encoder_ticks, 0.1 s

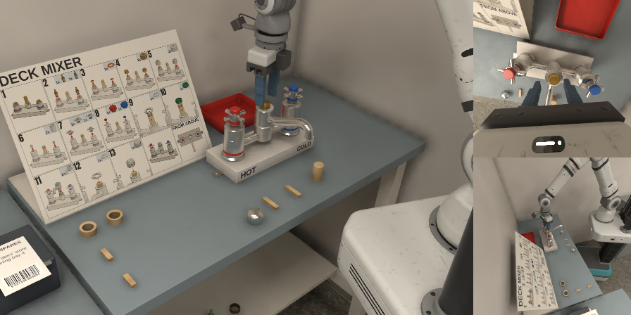R joints -23 31 104 0 46 -17, 544 208 162, 0 0 -100, 65 -76 0, 46. Torso joints 521. Camera -453 610 725, 78 -27 -57, -29 -95 4
1783,2396,3228,2048,2570,1854,46,521

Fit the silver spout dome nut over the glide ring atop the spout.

1742,2346,3285,2051,2565,1925,46,521
